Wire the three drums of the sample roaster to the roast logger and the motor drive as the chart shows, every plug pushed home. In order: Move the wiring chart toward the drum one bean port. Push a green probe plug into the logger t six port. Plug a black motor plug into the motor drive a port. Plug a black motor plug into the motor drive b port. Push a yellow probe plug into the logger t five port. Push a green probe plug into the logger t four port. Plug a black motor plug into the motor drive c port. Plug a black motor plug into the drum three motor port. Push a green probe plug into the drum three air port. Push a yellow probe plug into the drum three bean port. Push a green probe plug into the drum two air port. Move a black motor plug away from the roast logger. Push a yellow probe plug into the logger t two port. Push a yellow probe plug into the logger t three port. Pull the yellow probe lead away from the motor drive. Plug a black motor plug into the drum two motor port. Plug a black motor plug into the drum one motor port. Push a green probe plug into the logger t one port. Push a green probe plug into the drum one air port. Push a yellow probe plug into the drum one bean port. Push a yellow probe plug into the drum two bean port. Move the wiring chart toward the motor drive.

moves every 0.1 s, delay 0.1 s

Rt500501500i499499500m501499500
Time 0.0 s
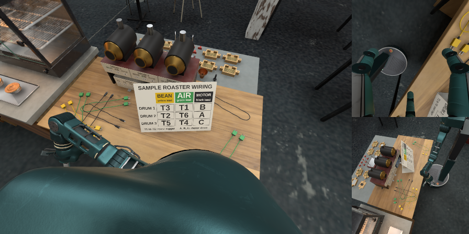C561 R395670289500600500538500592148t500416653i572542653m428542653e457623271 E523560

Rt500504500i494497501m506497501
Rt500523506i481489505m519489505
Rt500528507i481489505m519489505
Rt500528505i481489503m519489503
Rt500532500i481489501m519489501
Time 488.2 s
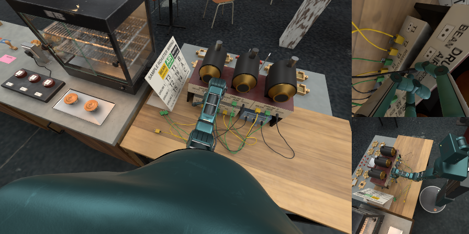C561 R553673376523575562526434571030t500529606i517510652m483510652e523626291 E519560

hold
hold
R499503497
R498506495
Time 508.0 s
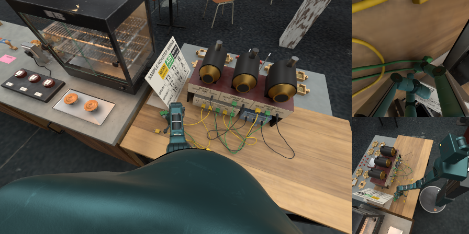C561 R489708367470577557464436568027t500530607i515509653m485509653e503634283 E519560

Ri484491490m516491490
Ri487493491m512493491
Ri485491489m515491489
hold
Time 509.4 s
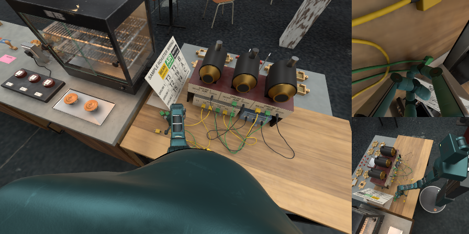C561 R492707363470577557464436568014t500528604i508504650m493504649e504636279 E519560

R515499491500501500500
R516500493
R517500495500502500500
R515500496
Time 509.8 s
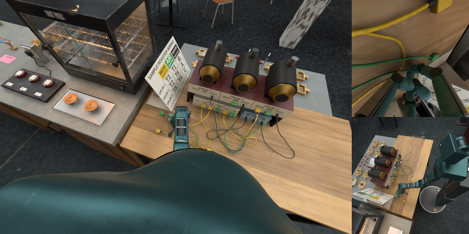C561 R499707360471577557466436568014t500529604i508504650m493504649e506637275 E519560

R513500496500502500500
R509501497
R507501497
R505500498
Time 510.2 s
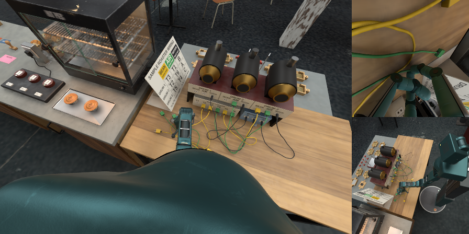C561 R503708359472577558466436569014t500529604i508504650m493504649e508638274 E519560

R503500499
hold
hold
hold
Rt500500499i508504499m492504499
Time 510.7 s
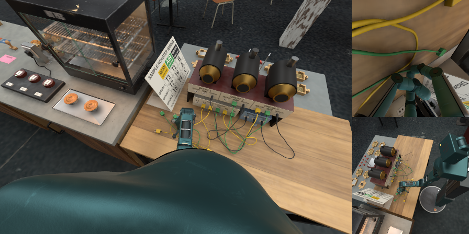C561 R504708359472577558466436569014t500529604i508504649m493504649e508638273 E519560

hold
Rt500500501
Ri509505500m491505500
Rt500501502i512507503m487507503
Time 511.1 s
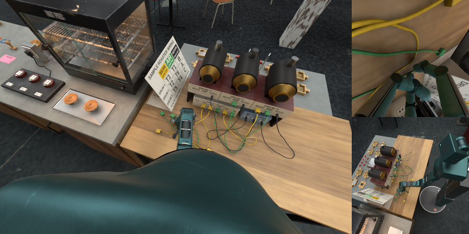C561 R504708359472577558466436569026t500529604i516509648m485509648e508638273 E519560

Rt500501502m489506504
Ri506504503
Ri502501502m498501502
hold
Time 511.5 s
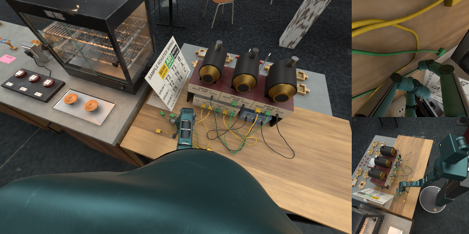C561 R504708359472577558466436569042t500530606i525515652m475515653e508638273 E519560

hold
R500497501500497500500
R499494503500493500500
R498490506500488500500
R497487508500484500500
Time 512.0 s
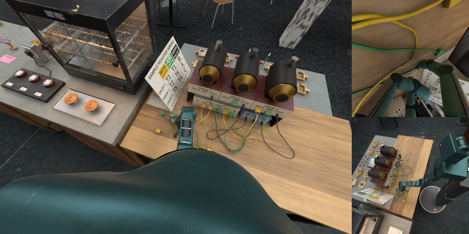C561 R503705360465577554458436564042t500530606i525515652m475515653e509637275 E519560

R497483511500479500500
R496481512500476499500
R496485512499476499500
R496491512499478499500
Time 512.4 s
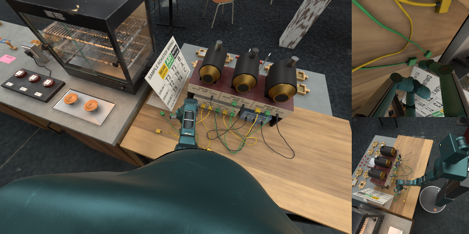C561 R501698364451577541441436549042t500530606i525515652m475515653e510632284 E519560

R496495510500482500500
R497498507500486500500
R498499505500491499500
R499499504500494499500
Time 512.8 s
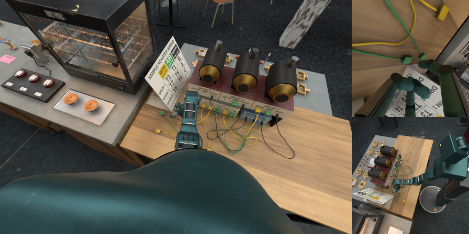C561 R499697367444578529431437535042t500530606i525515652m475515653e511627292 E519560

R499500502500496499500
R500500501500498500500
hold
R500500500
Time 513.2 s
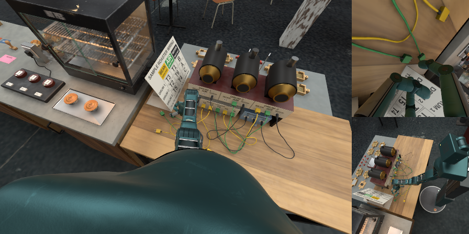C561 R499697368443578527430437533042t500530606i525515652m475515653e512626294 E519560

hold
hold
R500504500500501500500
R499510499
R499515498500502501500
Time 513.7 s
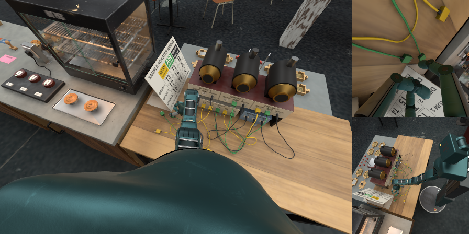C561 R499699368443578528430437534042t500530606i525515652m475515653e512625295 E519560

R499518498500503501500
R500518499
R500516500
R500512500
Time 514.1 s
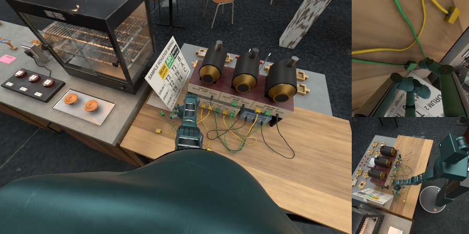C561 R499706367443577529432436535042t500530606i525515652m475515653e512623297 E519560

R500508500
R500504500
R500502500
hold
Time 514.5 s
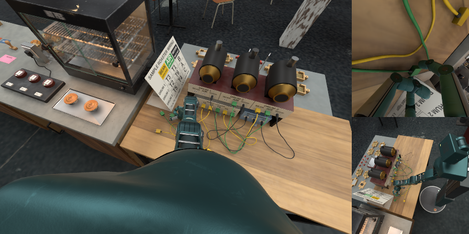C561 R499709367443577529432436535042t500530606i525515652m475515653e512621299 E519560

hold
hold
hold
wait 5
Ri493496500m506496500
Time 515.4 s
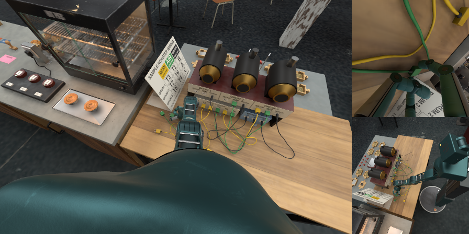C561 R499709367443577529432436535042t500530606i525515652m475515653e512621299 E519560

Ri489494499m511494499
Ri484491492m517490492
Ri484491491m516490491
Ri484491491m516491491
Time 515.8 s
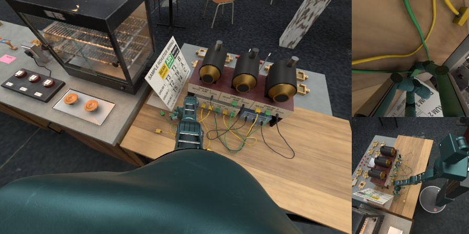C561 R499709367443577529432436535031t500530606i518510651m482510651e512621299 E519560

Ri484491491m516491491
hold
hold
hold
R500498500
